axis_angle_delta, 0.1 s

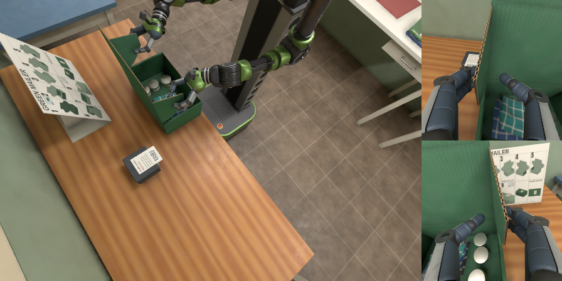R 537 -173 244, 90 -1 -43, -1 -100 0, 25, tips 0 -21 143, 12 21 145, -12 22 145. L 538 126 244, 91 0 -42, 0 -100 0, 29, tips 0 22 144, 12 -23 146, -12 -24 146. Base. Camera 727 479 934, -28 -19 -94, -79 60 12

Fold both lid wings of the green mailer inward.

right gripper: 2.1; thumb: 0.0 0.2 0.0; index: 0.0 -0.3 0.0; middle: 0.0 -0.3 0.0
left position: 0.0 0.0 0.0; gripper: 2.2; thumb: 0.0 -0.3 -0.1; index: 0.0 0.4 -0.1; middle: 0.0 0.4 -0.1
base: 0.0 0.0 0.0
